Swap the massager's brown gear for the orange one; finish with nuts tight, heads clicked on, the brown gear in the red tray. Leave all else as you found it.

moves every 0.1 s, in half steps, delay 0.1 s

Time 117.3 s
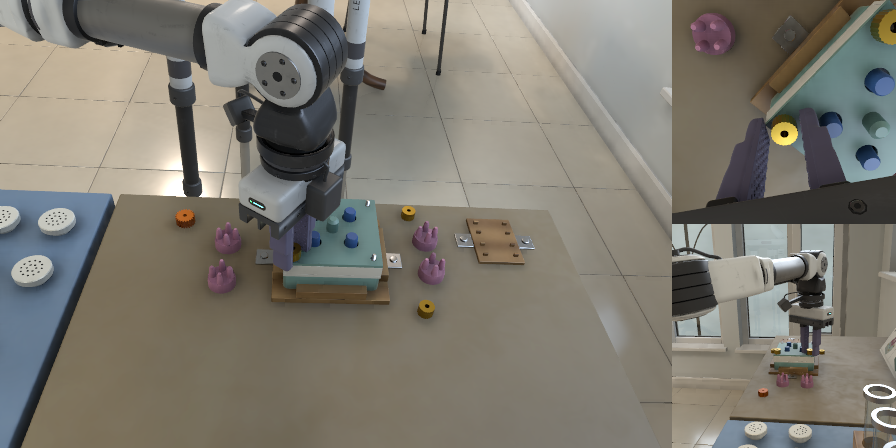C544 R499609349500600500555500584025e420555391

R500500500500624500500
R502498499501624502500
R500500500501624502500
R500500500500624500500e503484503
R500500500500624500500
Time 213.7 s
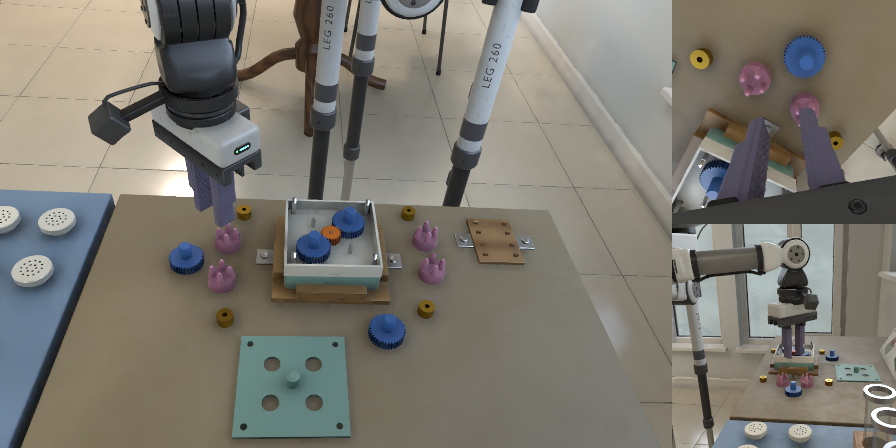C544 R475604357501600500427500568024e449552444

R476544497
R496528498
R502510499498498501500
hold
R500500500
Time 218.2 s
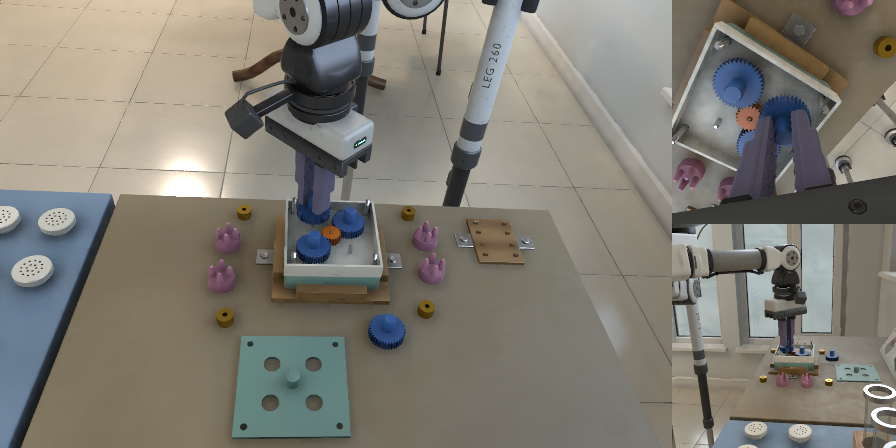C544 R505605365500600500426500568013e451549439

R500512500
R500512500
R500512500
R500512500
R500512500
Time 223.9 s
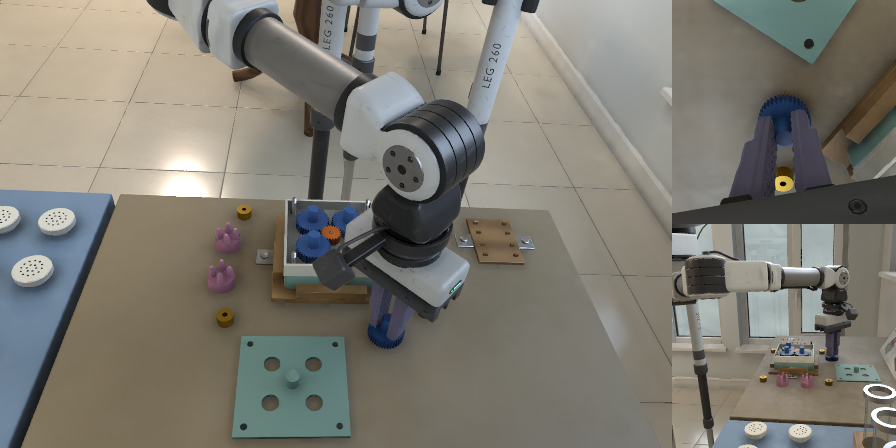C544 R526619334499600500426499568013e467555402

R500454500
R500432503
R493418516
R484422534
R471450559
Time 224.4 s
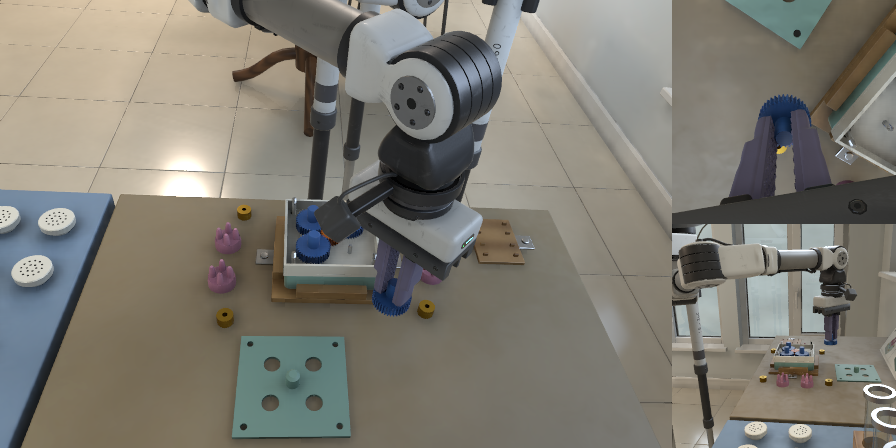C544 R525604336499600500426500568013e467548404

R463480576
R462502582
R466512574
R478524548
R490530522
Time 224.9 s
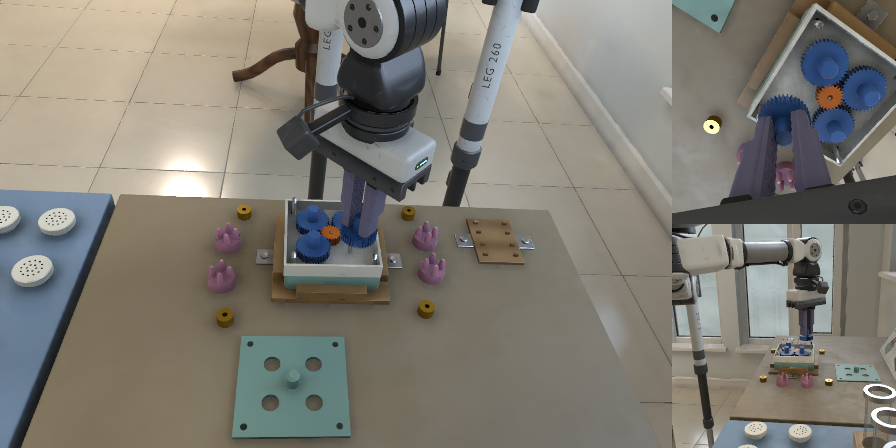C544 R516601354499600500426500568013e458545421

R500522506
hold
R500500500
hold
R499502498
R499504498
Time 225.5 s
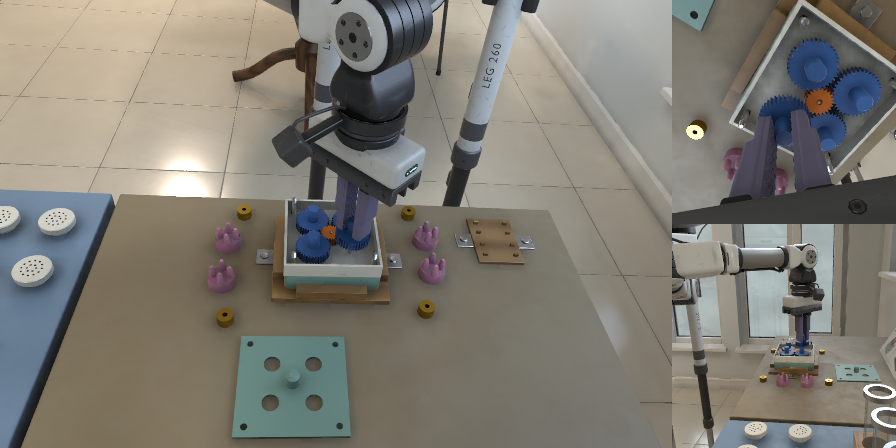C544 R516605356499600500426499568013e456547423

R497508500
R497510500
R499512498
R502512499
R500512500
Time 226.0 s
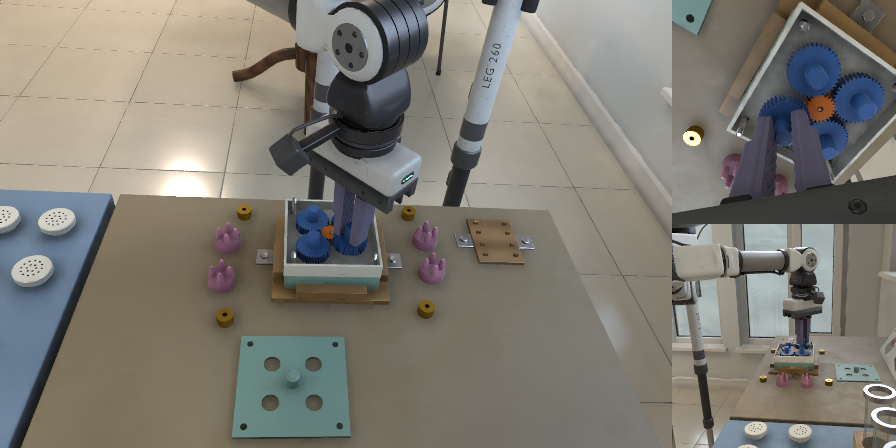C544 R515607355499600501426499568013e456548423

R500512500
R500512500
R500512500
R500508500
hold
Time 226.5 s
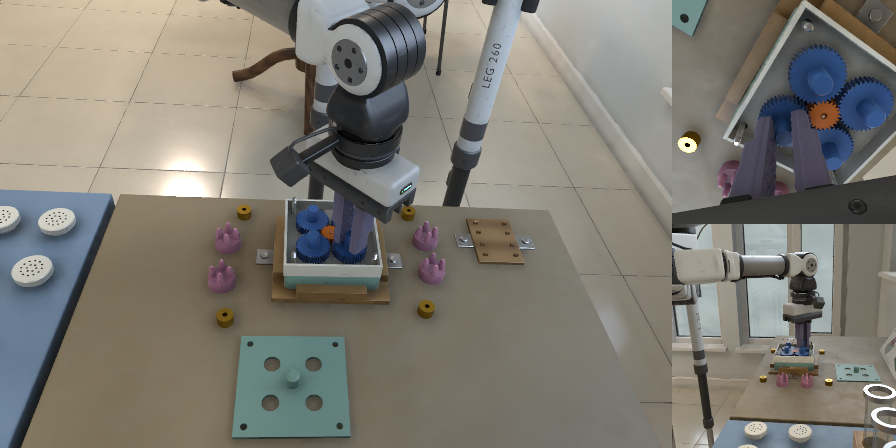C544 R515610355500600500426499568013e456550423

hold
R500500500500502500512
hold
hold
hold
hold
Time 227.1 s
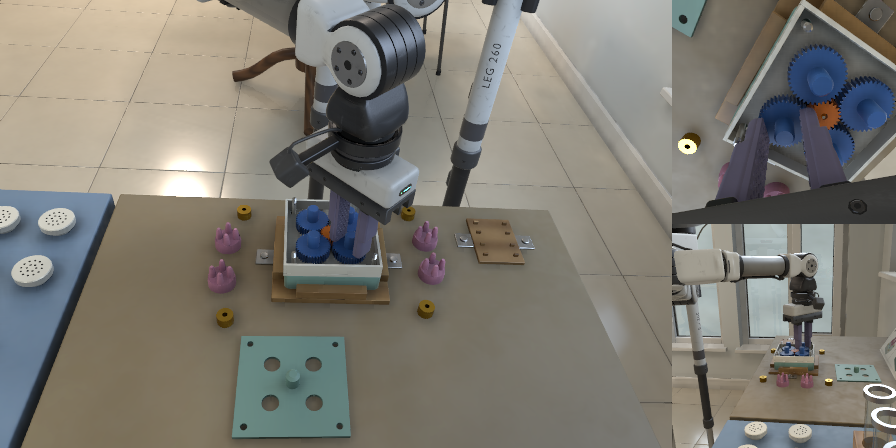C544 R515610355500600500427499568025e456550423

hold
R500482500
R498466494500502500500
R488458471499514498500
R479464442499528498500
R468478417500542500500
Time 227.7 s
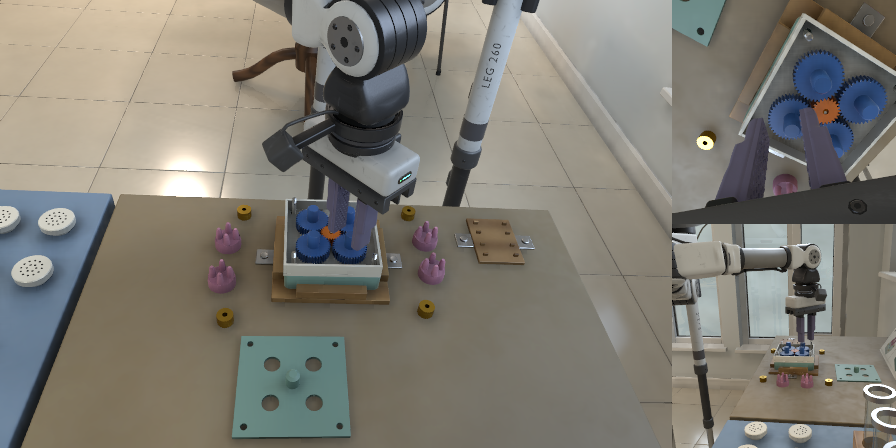C544 R514604351500600500432500573025e456547423

R463494400501548502500
R461502392500550500500
R462508393500550500500
R465528406498554501500
R472550424498554501500
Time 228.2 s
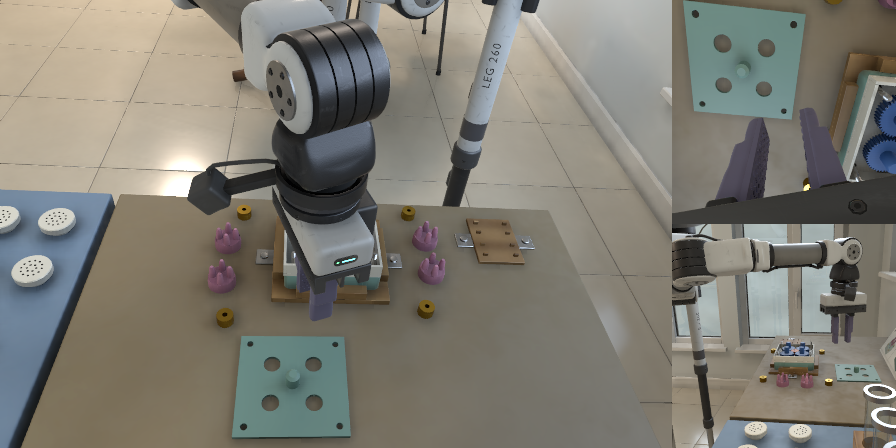C544 R505602328500600501464499593025e465547409

R484560456498544501500
R493552482498530501500
R497530497497514500500
R500512500
R500502500500500500500
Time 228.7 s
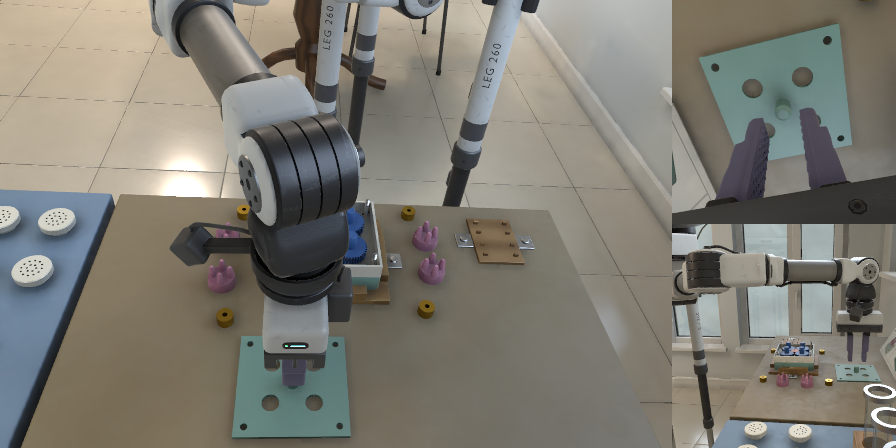C544 R501614318500600500496500600025e468552402

hold
R500500500
R500504500
R500518500
R499532498
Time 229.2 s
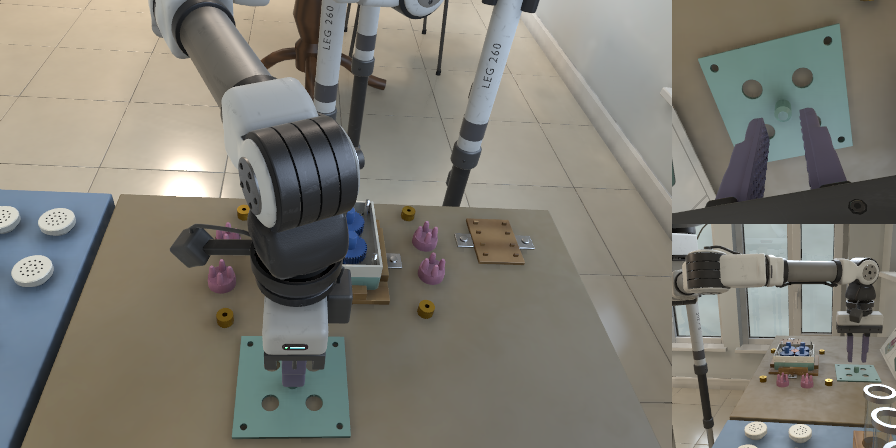C544 R501614318500600500496500600025e468552402

R497536500
R497532500
hold
R500508500
hold
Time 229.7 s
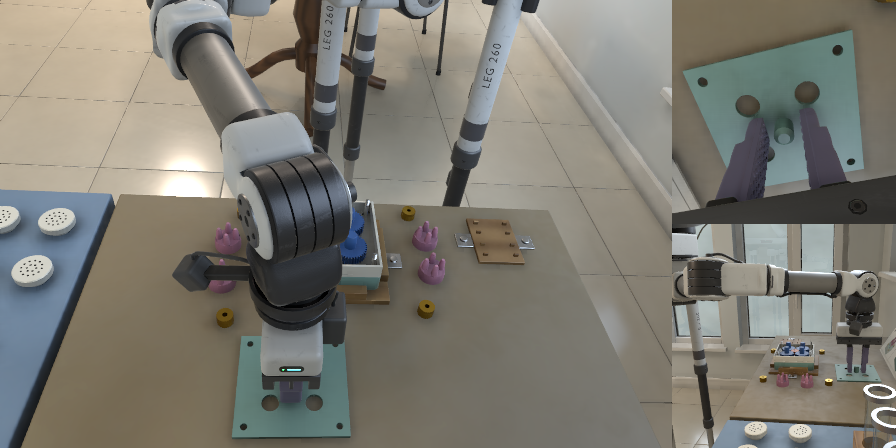C544 R501621318500600500496500600025e468556402

R500500500500502500483
hold
R500500500500500500500
hold
hold
hold
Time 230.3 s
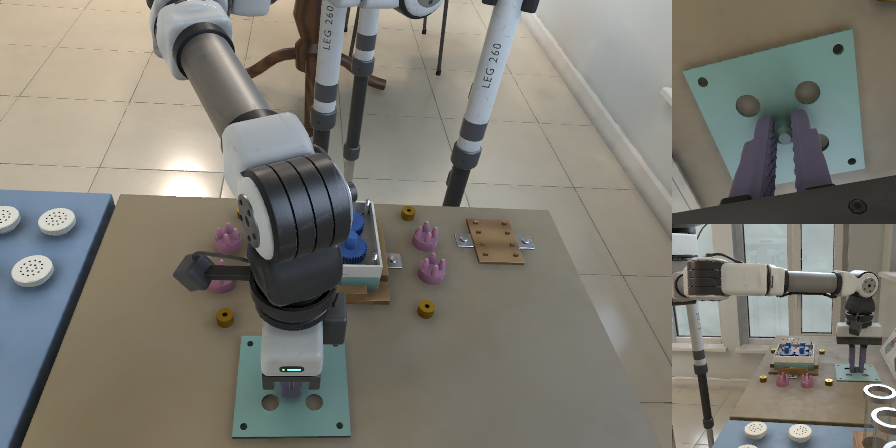C544 R501621318500600500497500600013e468556402

hold
R500500500500500500495
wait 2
R500490500
R500476500
R500448500
R501424504
R506416526
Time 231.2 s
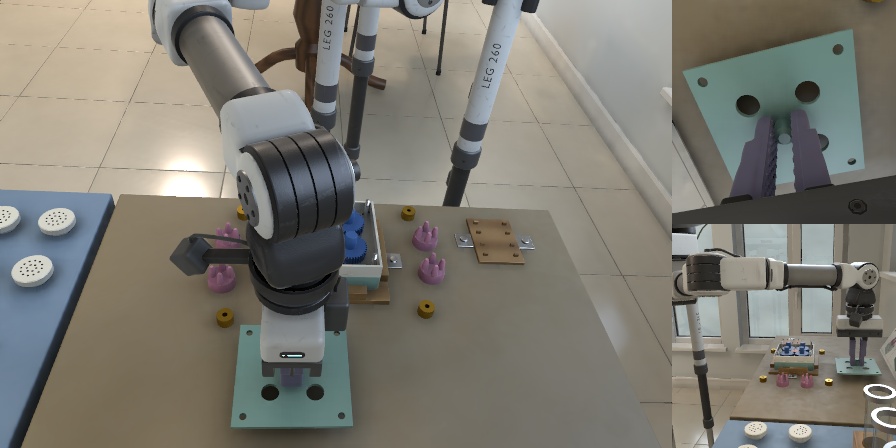C544 R501614318500600500497500600013e468554402

R511426553
R515454579
R520482598
R523498607
R524500608
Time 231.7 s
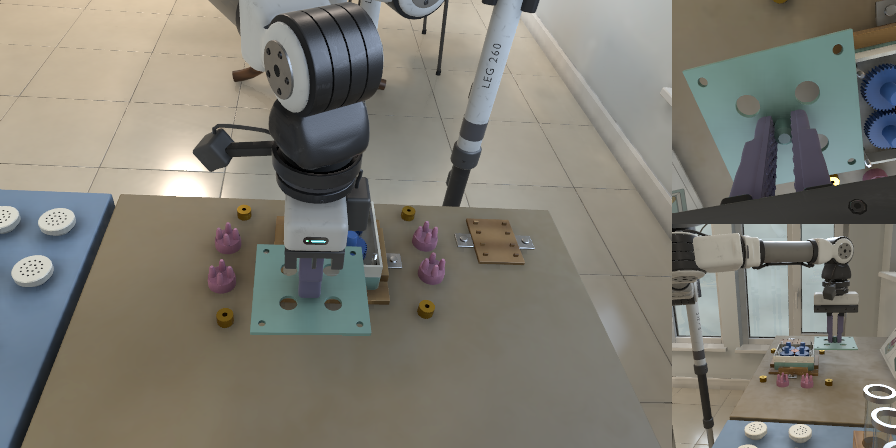C544 R505602335500600499497501600013e462544413

R521500605
R520502598
R515506574
R510508549
R507506523
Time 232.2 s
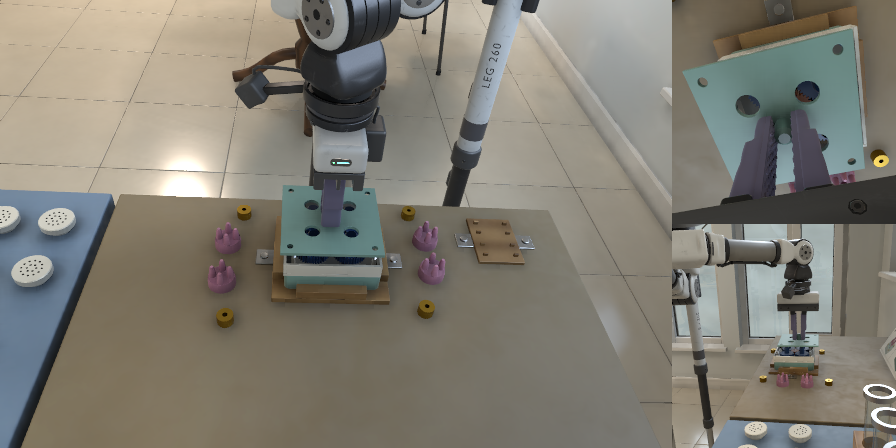C544 R510602359500600500497500600013e455541430

R502504509
hold
R500500500
hold
R502504499
R502508499
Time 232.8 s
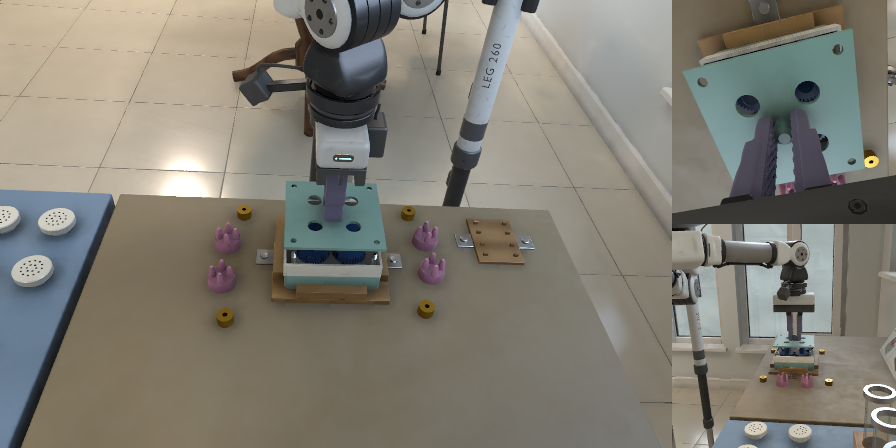C544 R510603361500600500497500600013e455541432

R502510499
R500510500
R500512500
R500512500
R500512500
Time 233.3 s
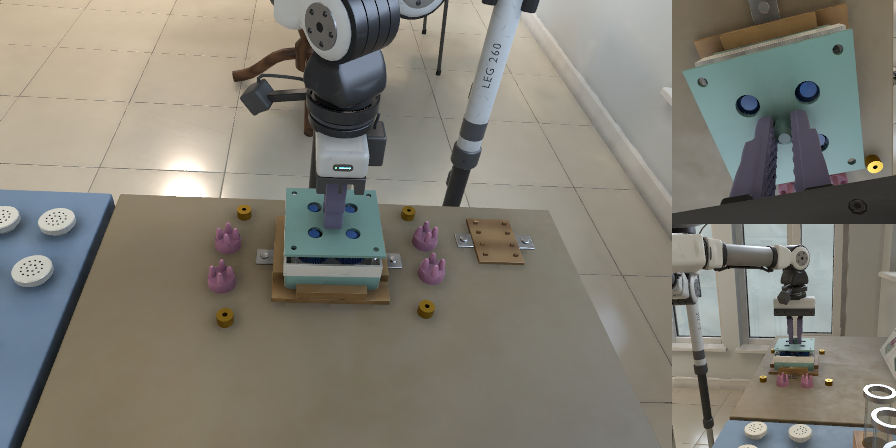C544 R510606360500600500497500600013e454543432

R500512500
R500512500
R500512500
R500508500
R500504500
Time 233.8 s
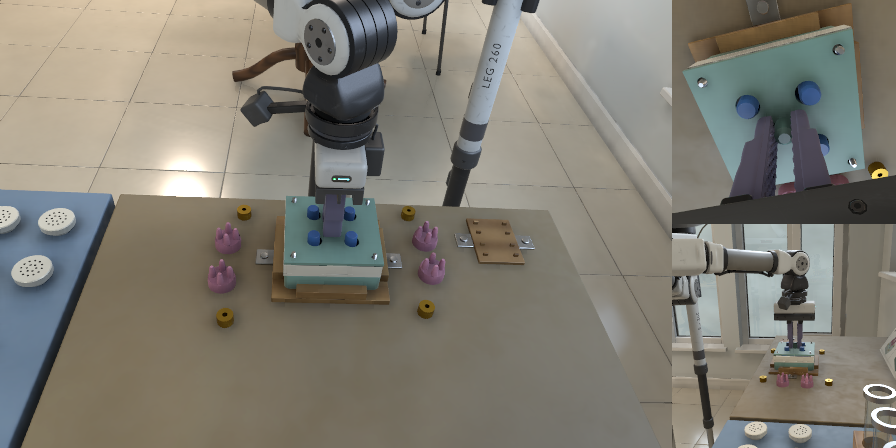C544 R510609360500600500497500600013e454544431

hold
hold
R500500500500500500512
hold
hold
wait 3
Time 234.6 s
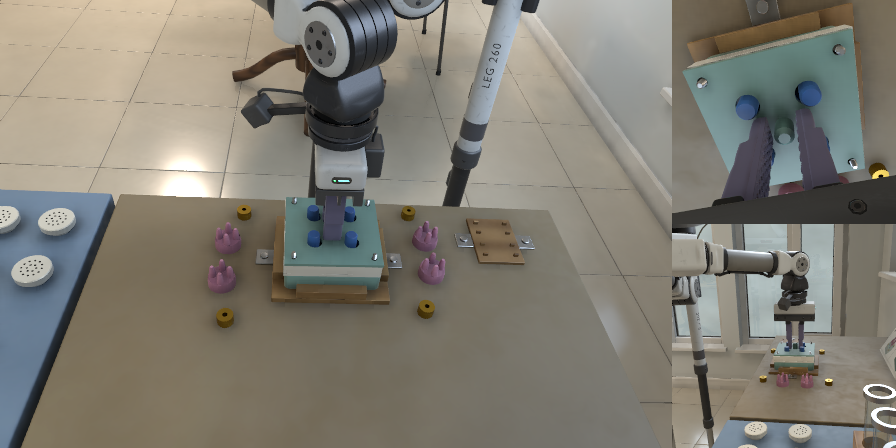C544 R510609360500600500497500600025e454544431

hold
hold
R500482500
R497464503500498500503
R476456515500484500500
R452464530500468500500
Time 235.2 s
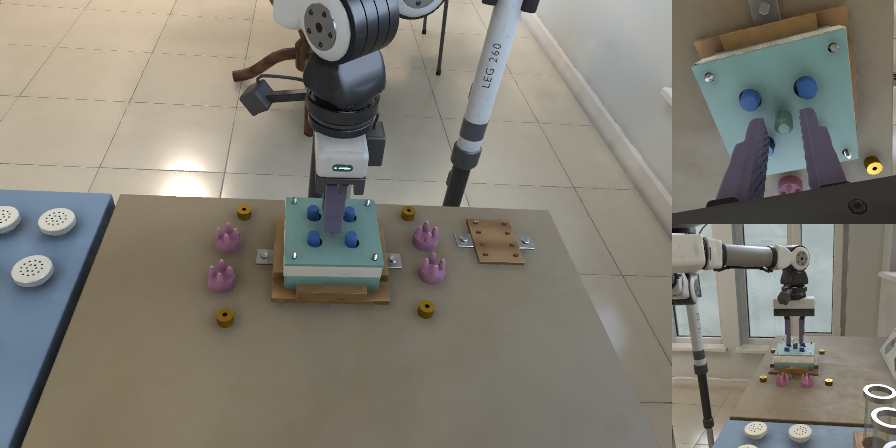C544 R510604361500600500495500600025e454543432

R428478545500454500500
R415494554498448501500
R410506558498444501500
R415516554500440500500
R436542542500438500500
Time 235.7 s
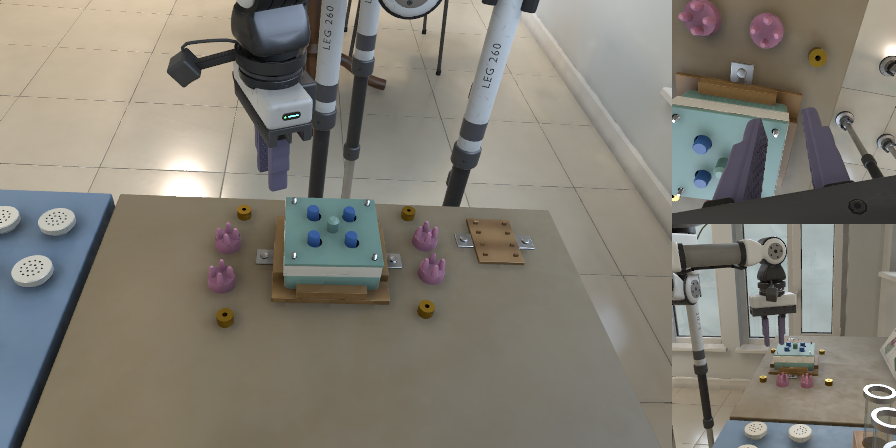C544 R490601373500600499453501588028e449547452

R457566526500442500500
R479566512501454502500
R493550504501470502500
R500526500498486501500
hold
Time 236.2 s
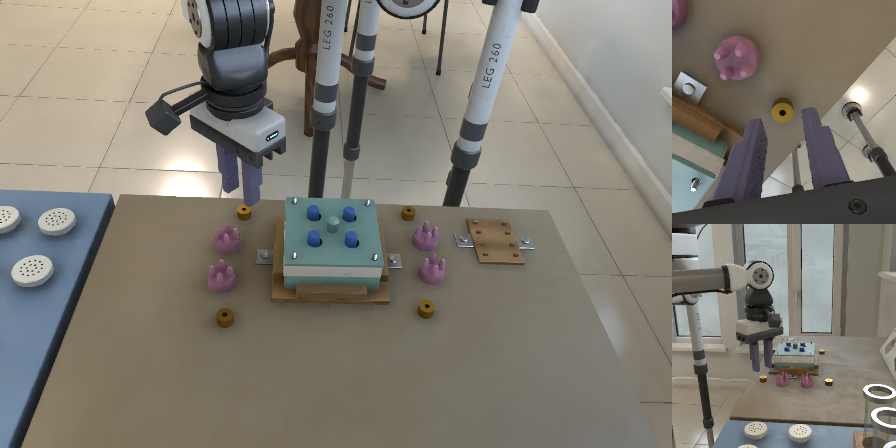C544 R482614378500600500423500564028e447559462

R500500500500500500500
hold
R500502500
R500516500
R502532499
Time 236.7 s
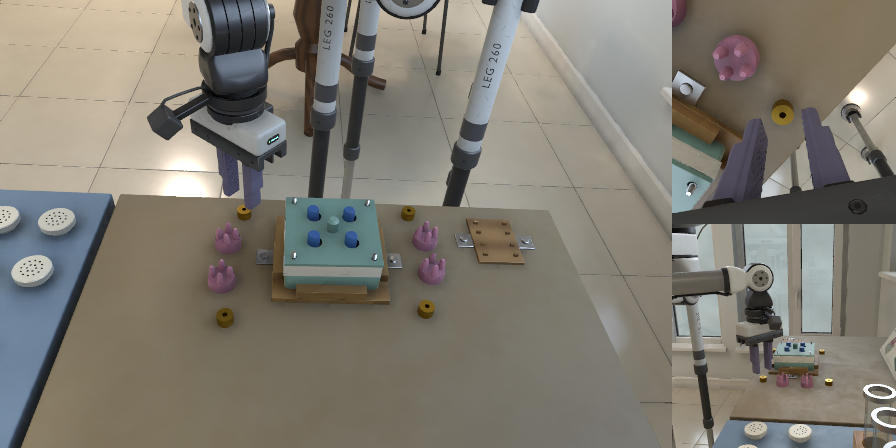C544 R482615378500600500422501562028e447560462

R502538499
R502532499
R502518499
hold
R500500500
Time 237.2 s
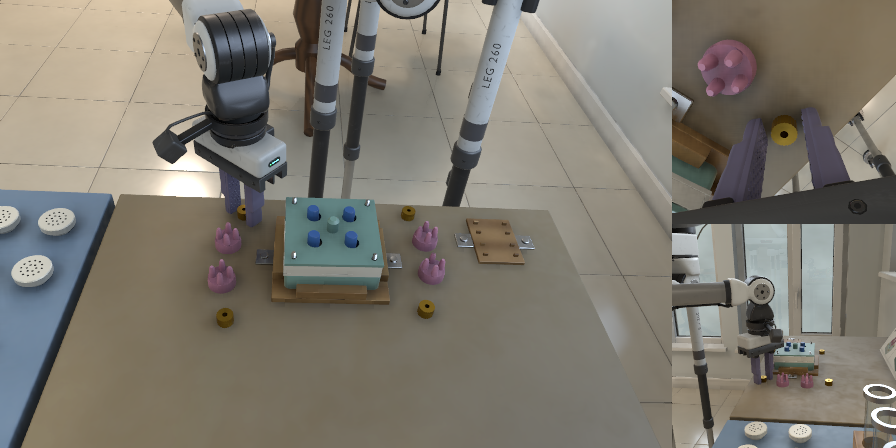C544 R483623378500600500422501562028e447563461

R498500501500500500483
hold
R500500500
hold
hold
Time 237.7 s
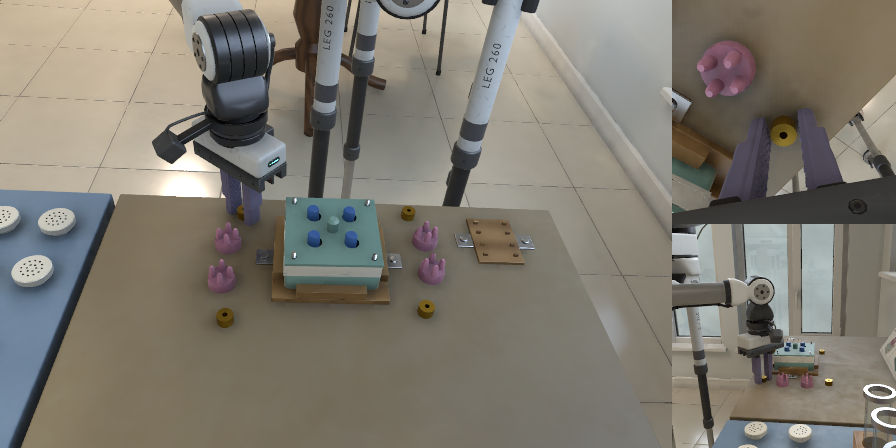C544 R482623378500600500422501562017e447563462

hold
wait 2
R500490500
R500476500500496500500
R500452500500474500500
R503430500500450500500
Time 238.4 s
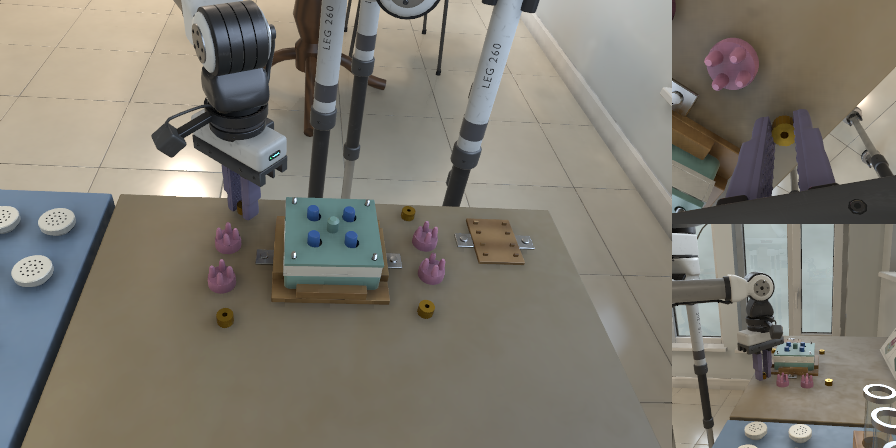C544 R483620378500600500421501562016e447562462

R516416494498428501500
R535416486500416500500
R556438476500418500500
R569462470500428500500
R562480474500444500500
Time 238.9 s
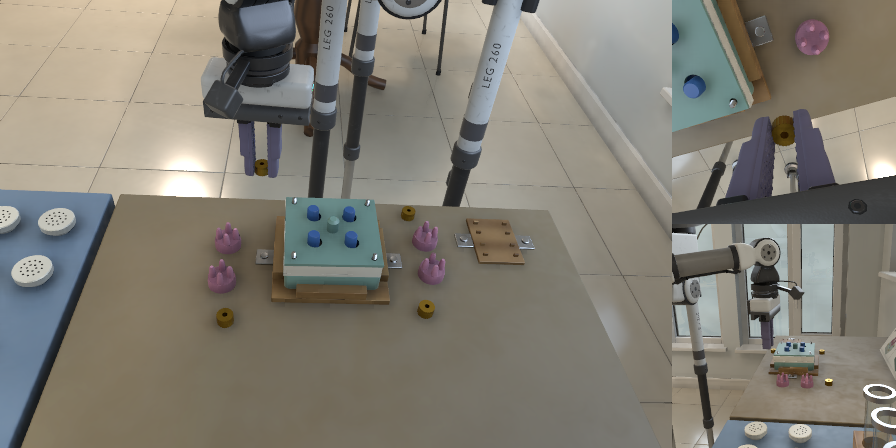C544 R491601374500600500400500499016e447555455

R544488484500462500500
R522494492500482500500
hold
hold
hold
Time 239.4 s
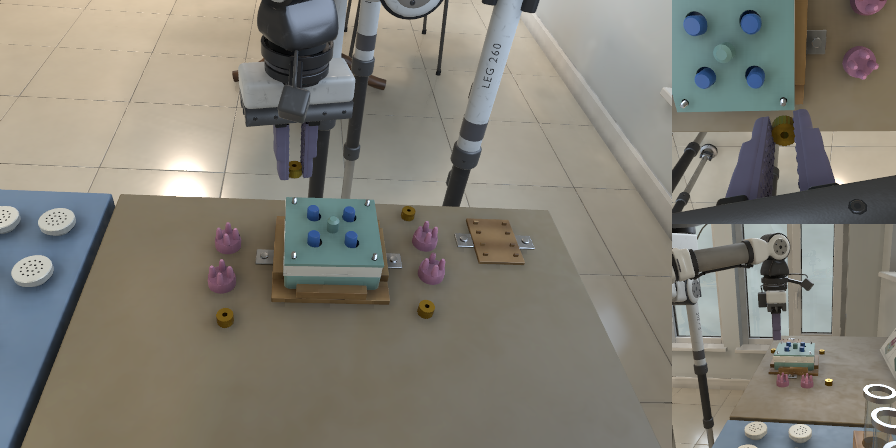C544 R499599371500600500403500476016e448554445

R502518499
R502536499
R502542499
R500536497
R500526497
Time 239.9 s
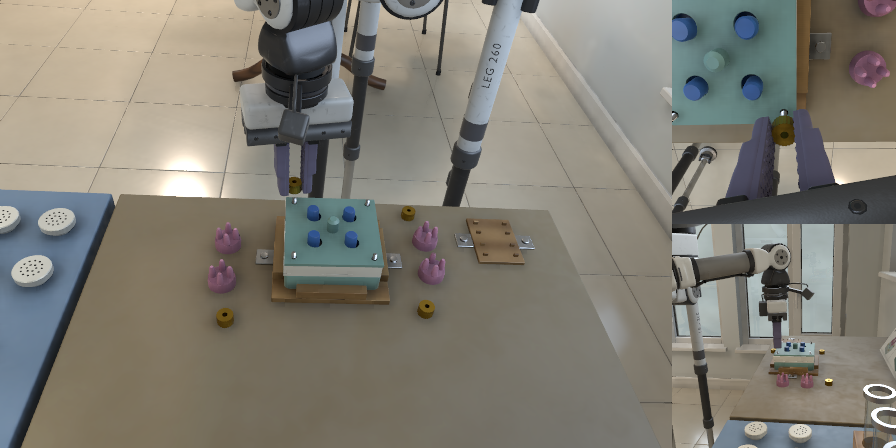C544 R499605371500600500403500476016e448557445

R500520500
R500512500
R500504500
hold
hold
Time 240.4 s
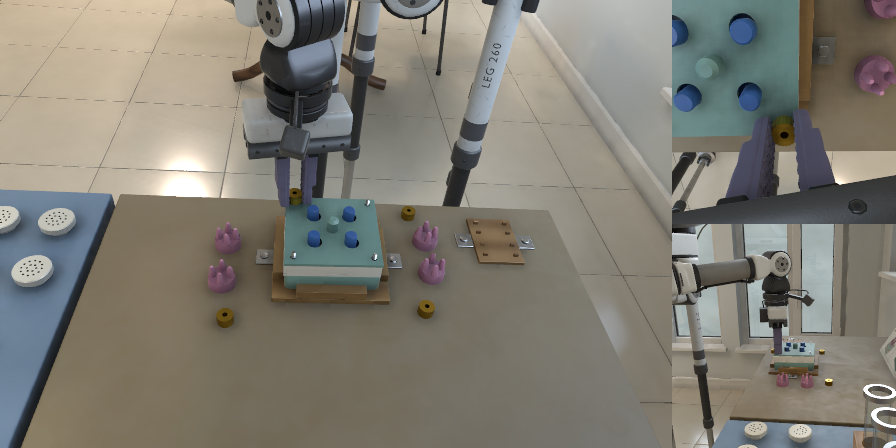C544 R499608371500600500403500476016e448559445

R500502500499548498500
R500502500500598500500
R500502500502622499500
R500502500502624499500
R500502500502626499500
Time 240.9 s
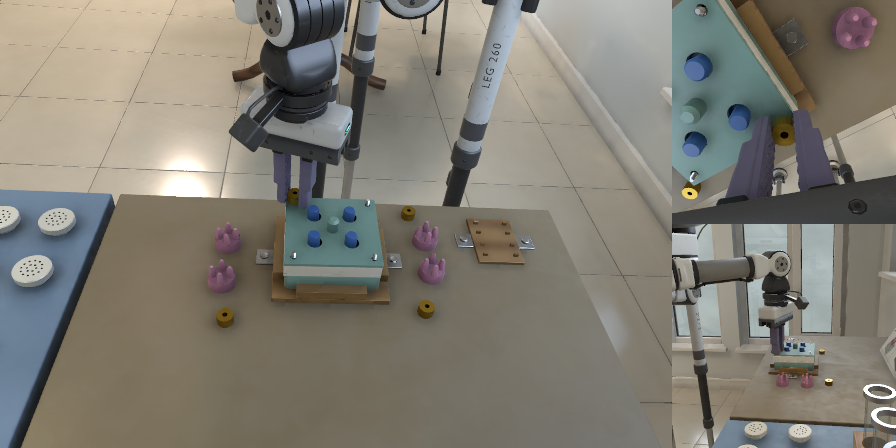C544 R499608371500600500408500540016e448556446

R500502500500626500500
R502502499500624500500
R502502499500622500500
R500502497500624500500
R500502497499624498500
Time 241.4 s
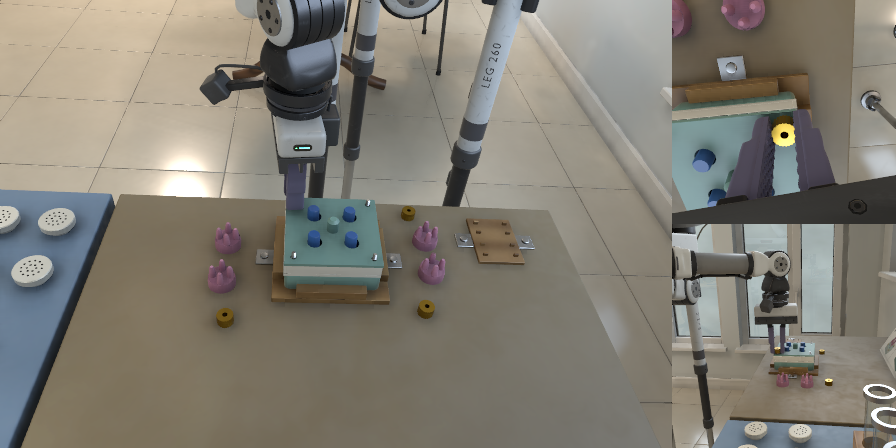C544 R499609371499600500495500600016e450548447

R502502496499624498500
R502500496500624500500
R502500496500624500500e503490497
R500502494500624500500
R500502494499624498500e502498499
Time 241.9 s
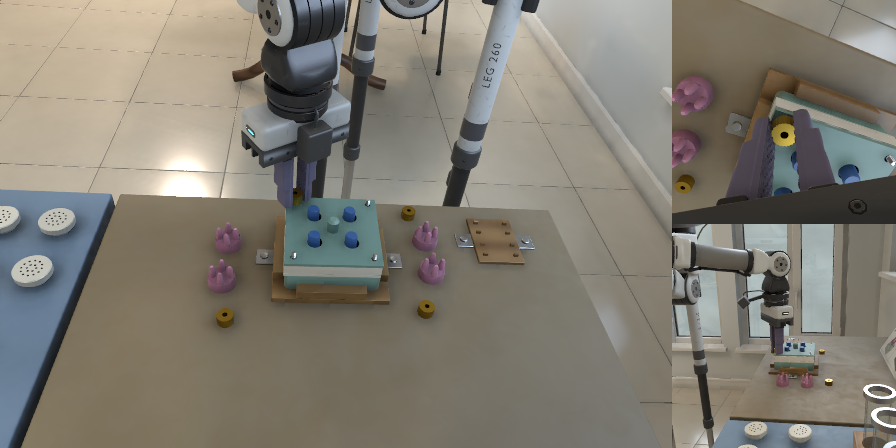C544 R499609372499600501588500548016e452540448

R500500494500624500500e497506500
R500500494500624500500e499504498
R500500494500624500500e498512494
R500502494498624501500
R499502496500624500500e499504498
